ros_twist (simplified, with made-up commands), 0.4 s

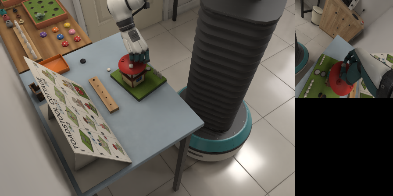R 402 -272 935, 0 0 -100, 49 87 0, 4, tips 18 33 106, 19 59 108, 7 45 63, -10 42 56, -22 41 51. Base. Camera 1043 107 1684, -52 -29 -80, -46 89 -2

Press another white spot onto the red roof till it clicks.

twist: {linear: {x: 0.002, y: 0.000, z: -0.006}, angular: {x: 0.00, y: 0.00, z: 0.00}}
gripper: {position: 0.000}
thumb: {thumb_x: 0.000, thumb_y: 0.000, thumb_z: 0.000}
index: {index_x: 0.000, index_y: 0.000, index_z: 0.000}
middle: {middle_x: 0.000, middle_y: 0.000, middle_z: 0.000}
ring: {ring_x: 0.000, ring_y: 0.000, ring_z: 0.000}
little: {little_x: 0.000, little_y: 0.000, little_z: 0.000}
cmd_vel: {linear: {x: 0.000, y: 0.000}, angular: {z: 0.000}}
